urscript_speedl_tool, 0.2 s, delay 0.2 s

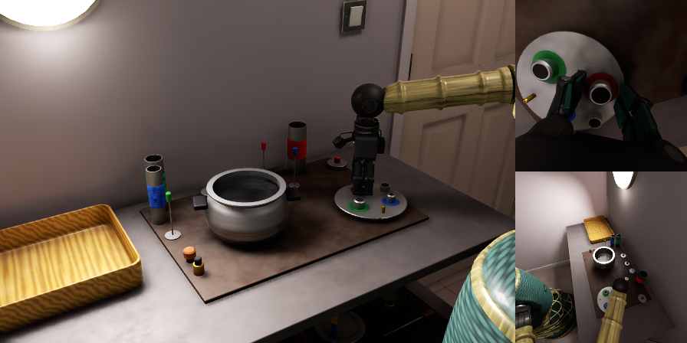R 269 653 1220, 0 100 0, 11 0 99, 59. Base. Camera 702, -1 45 89, 100 2 0

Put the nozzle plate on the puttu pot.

speedl(in_tool([-0.003, 0.001, -0.003, 0.00, 0.00, 0.00]), a=5)
rq_move(211)
set_base([0.000, 0.000, 0.00])
